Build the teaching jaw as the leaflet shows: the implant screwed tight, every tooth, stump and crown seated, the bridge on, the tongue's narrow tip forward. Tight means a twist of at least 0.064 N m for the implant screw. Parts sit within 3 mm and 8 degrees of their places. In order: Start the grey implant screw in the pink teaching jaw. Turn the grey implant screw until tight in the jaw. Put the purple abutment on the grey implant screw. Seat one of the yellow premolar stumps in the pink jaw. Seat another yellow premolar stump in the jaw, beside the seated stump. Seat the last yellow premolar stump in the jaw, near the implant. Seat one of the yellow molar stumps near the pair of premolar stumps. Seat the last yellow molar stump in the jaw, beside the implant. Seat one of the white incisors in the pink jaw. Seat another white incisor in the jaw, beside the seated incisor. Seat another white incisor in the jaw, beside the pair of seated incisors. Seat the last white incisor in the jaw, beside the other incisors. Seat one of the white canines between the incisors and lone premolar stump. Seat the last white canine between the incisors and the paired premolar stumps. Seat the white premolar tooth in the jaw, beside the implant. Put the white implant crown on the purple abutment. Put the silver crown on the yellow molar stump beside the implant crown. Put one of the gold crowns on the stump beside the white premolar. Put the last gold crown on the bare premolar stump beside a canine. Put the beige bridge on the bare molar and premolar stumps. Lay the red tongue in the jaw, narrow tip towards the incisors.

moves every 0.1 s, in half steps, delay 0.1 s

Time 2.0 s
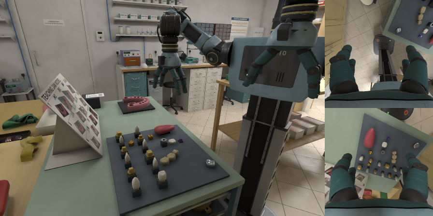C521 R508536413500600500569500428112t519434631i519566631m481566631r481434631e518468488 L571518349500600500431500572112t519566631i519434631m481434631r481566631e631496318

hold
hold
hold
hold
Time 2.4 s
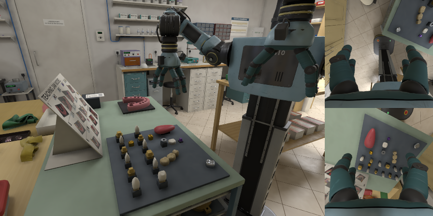C521 R508537413500600500569500428112t519434631i519566631m481566631r481434631e518468488 L570518349500600500431500572112t519566631i519434631m481434631r481566631e631496318

hold
hold
R502504501 L502504501
R503520499e497518496 L503520499e500520500
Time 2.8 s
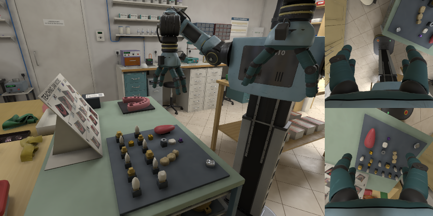C521 R508537413500600500569500428112t519434631i519566631m481566631r481434631e518468488 L570518349500600500431500572112t519566631i519434631m481434631r481566631e631496318

R503538499e497536496 L503538499e500538500
R502550501e499550497 L502552501e500552500
R502550501e501552498 L502552501e499554502
R502542501e501548498 L503542502e497548501
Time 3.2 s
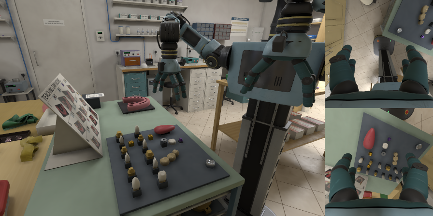C521 R508544413500600500569500428112t519434631i519566631m481566631r481434631e517475488 L570525349500600500431500572112t519566631i519434631m481434631r481566631e631504318

R503526502 L503524502
hold
hold
hold
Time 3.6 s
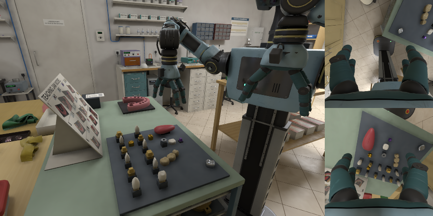C521 R508547413500600500569500428112t519434631i519566631m481566631r481434631e518479488 L570528349500600500431500572112t519566631i519434631m481434631r481566631e631507318

R502500501
R497502498498502503500
R484508496495504509500
R473516492490508517500
R458524488485512526500
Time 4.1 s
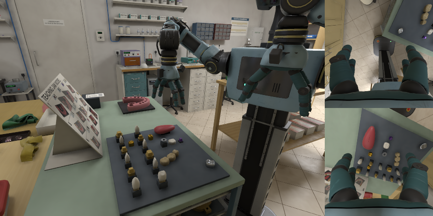C521 R506548413497600499568501427112t519434631i519566631m481566631r481434631e517479488 L570529349500600500431500572112t519566631i519434631m481434631r481566631e631507318

R448528482480514532500
R438530475472514537500
R435528469464510540500e502502508
R439524462457506540500e505502512
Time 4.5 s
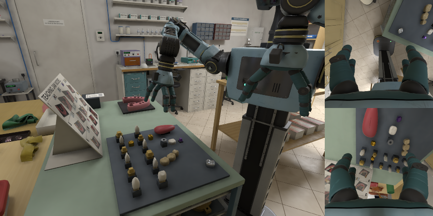C521 R497553409479597488562504422112t519434631i519566631m481566631r481434631e517480489 L570529349500600500431500572112t519566631i519434631m481434631r481566631e631507318

R452518455449498538500e507502516
R473510446441488531500e506508522
R500496438432476524500e507514533
R530478434422462512500e508524548
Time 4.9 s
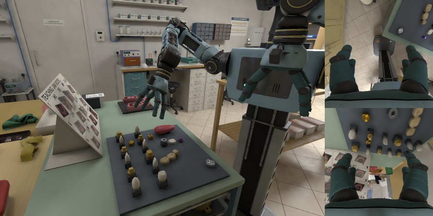C521 R488556399460580456565491425112t519434631i519566631m481566631r481434631e519481493 L570529349500600500431500572112t519566631i519434631m481434631r481566631e631507318

R561450436414446502500e509540567
R586418445410428498500e511564586
R600388464409414507500e512592594
R599378486416404524500e509614590
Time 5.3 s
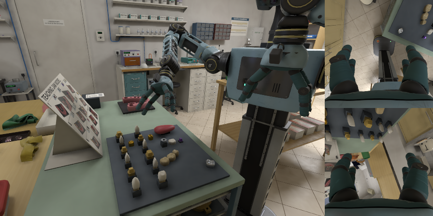C521 R499544388484546413586463465112t519434631i519566631m481566631r481434631e521489505 L570529349500600500431500572112t519566631i519434631m481434631r481566631e631507318

R595394507428402547500e502626567
R590432520441404568500e491632541
R588476524454408582500e479630513
R591518521466408591500
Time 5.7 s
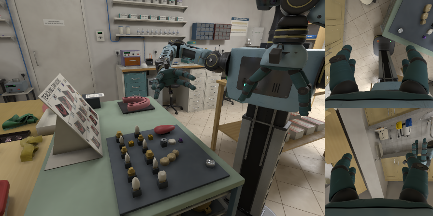C521 R515529390527513405596493526112t519434631i519566631m481566631r481434631e521509515 L570528349500600500431500572112t519566631i519434631m481434631r481566631e631507318

R591556517478408593500e460602462 Le502500501
R585586515489408594500e452582442
R569604516498408598500e450564426
R549616516509410599500e447542414
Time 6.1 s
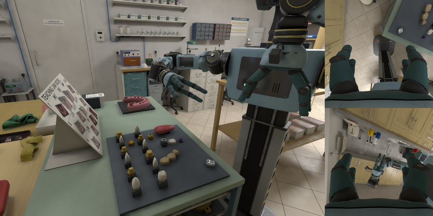C521 R528538392559525423567538564112t519434631i519566631m481566631r481434631e516521510 L570529349500600500431500572112t519566631i519434631m481434631r481566631e631507318

R520618518521416598500e450524408
R489610519526422597500e454504406
R462594520533432594500e460488411
R440574522535440590500e466476413
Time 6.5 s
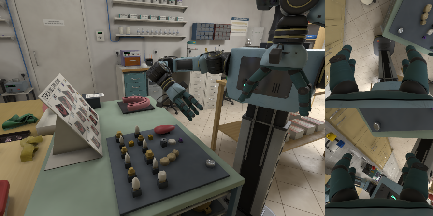C521 R530561397560571464495548587112t519434631i519566631m481566631r481434631e506526492 L570529349500600500431500572112t519566631i519434631m481434631r481566631e631507318

R425552520536450584500e473466425
R420530517533460576500e480464429
R423512515529470567500e485464444
R431500512526478556500e490470453
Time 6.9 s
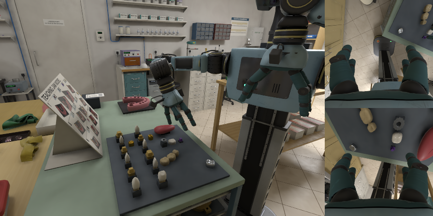C521 R518569400532594490459523588112t519434631i519566631m481566631r481434631e503522483 L570529349500600500431500572112t519566631i519434631m481434631r481566631e631507318

R446494511520484546500e494474465
R462492506515490531500e497480477
R480492503508494518500
hold
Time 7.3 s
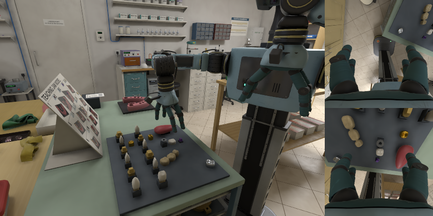C521 R507568402507600503447501585112t519434631i519566631m481566631r481434631e502517477 L570529349500600500431500572112t519566631i519434631m481434631r481566631e631507318

hold
R502500501
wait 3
R503498502
R505498503
hold
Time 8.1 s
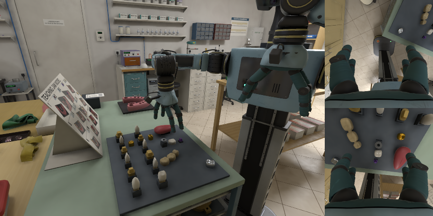C521 R507568402506600504447500585112t519434631i519566631m481566631r481434631e502517476 L570529349500600500431500572112t519566631i519434631m481434631r481566631e631507318

R504498500
hold
hold
hold
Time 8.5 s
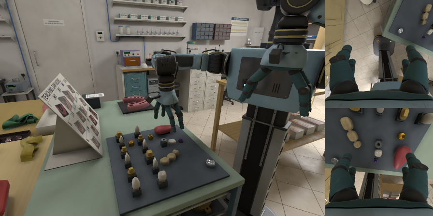C521 R507568402506600504447500585112t519434631i519566631m481566631r481434631e502517476 L570529349500600500431500572112t519566631i519434631m481434631r481566631e631507318

R502510501t500506500i500494500m500494500r500506500
R502524501t500512500i500488500m500488500r500512500
R500542500t500512500i500488500m500488500r500512500
R500556500t500511500i500489500m500489500r500511500
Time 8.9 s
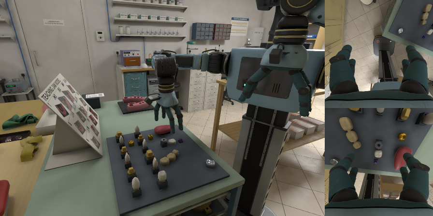C521 R507571402506600504447500585099t519443631i519558632m481558632r481442632e502517476 L570529349500600500431500572112t519566631i519434631m481434631r481566631e631507318

R500562500t500511500i500489500m500489500r500511500
R502562501t500511500i500489500m500489500r500511500
R502556501t500511500i500489500m500489500r500511500
R502546501t500511500i500489500m500489500r500511500
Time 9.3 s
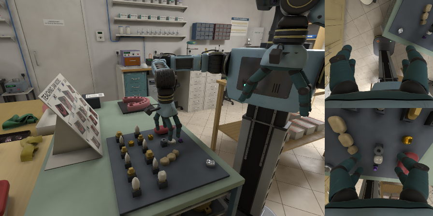C521 R507581402506600504447500585072t519457631i519545632m481545632r481455631e502521476 L570529349500600500431500572112t519566631i519434631m481434631r481566631e631507318

R502536501t500511500i500489500m500489500r500511500
R502526501t500512500i500489500m500489500r500511500
R502516501t500505500i500489500m500489500r500511500
Rt500505500i500495500m500495500r500505500
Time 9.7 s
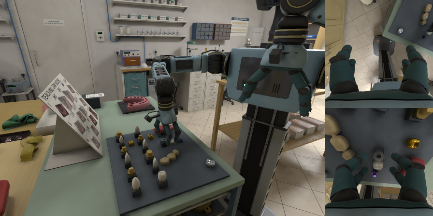C521 R507588402506600504447500585043t519471632i519531632m481531632r481469632e502523476 L570529349500600500431500572112t519566631i519434631m481434631r481566631e631507318

Rt500502499i500498499m500498499r500502499
Rt500507498i500493498m500493498r500507498
Rt500501500i500499500m500499500r500501500
Rt500503500i500494499m500494499r500505499
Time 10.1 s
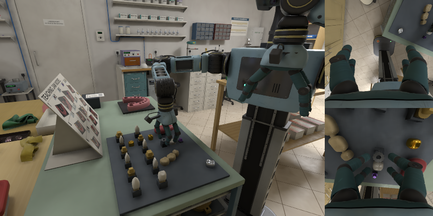C521 R507588402506600504447500585034t519476630i519526631m481526631r481474631e502524476 L570529349500600500431500572112t519566631i519434631m481434631r481566631e631507318

Rt500508501i500491501m500491501r500509501
Rt500511500i500489500m500489500r500511500
R502498501t500511500i500489500m500489500r500511500
Rt500501499i500497499m500498499r500501499
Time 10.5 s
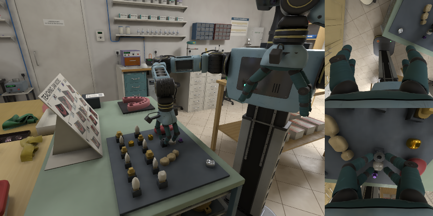C521 R507588402506600504447500585021t519483631i519519632m481517631r481482631e502524476 L570529349500600500431500572112t519566631i519434631m481434631r481566631e631507318

R502498501t500503498i500492497m500496498r500503498
Rt500507496i500487494m500493496r500507496
hold
Rt500510497i500486495m500493497r500508497
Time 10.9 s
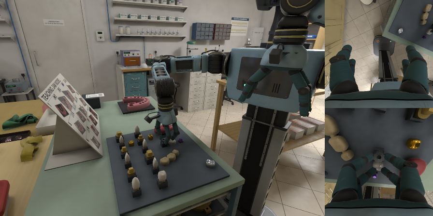C521 R507588402506600504447500585019t519483630i519518631m481510628r481490628e502523476 L570529349500600500431500572112t519566631i519434631m481434631r481566631e631507318

Rr500505499
hold
R502494501t500509497m500498500r500501500
R502484501
R502470501
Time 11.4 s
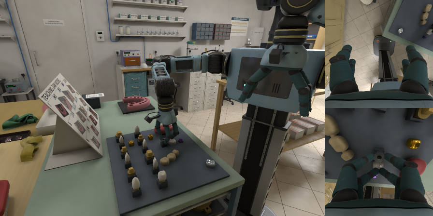C521 R507587402506600504447500585019t519483631i519518631m481507627r481493627e502523476 L570529349500600500431500572112t519566631i519434631m481434631r481566631e631507318

R502458501
R501446503
R499434506
R493434526
